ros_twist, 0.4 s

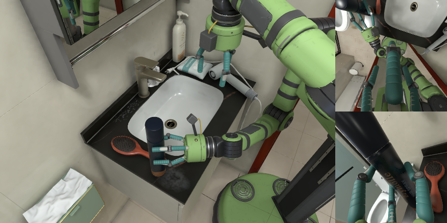R 590 -71 175, 99 -16 0, -16 -99 0, 69. L 405 -136 385, 0 0 -100, -1 -100 0, 73. Camera 629 317 791, -13 -65 -75, -98 22 -1

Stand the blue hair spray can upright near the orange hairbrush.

right_twist: {linear: {x: 0.000, y: 0.000, z: -0.033}, angular: {x: 0.00, y: 0.00, z: 0.00}}
right_gripper: {position: 0.060}
left_twist: {linear: {x: -0.001, y: 0.001, z: 0.002}, angular: {x: 0.00, y: 0.00, z: 0.00}}
left_gripper: {position: 0.073}
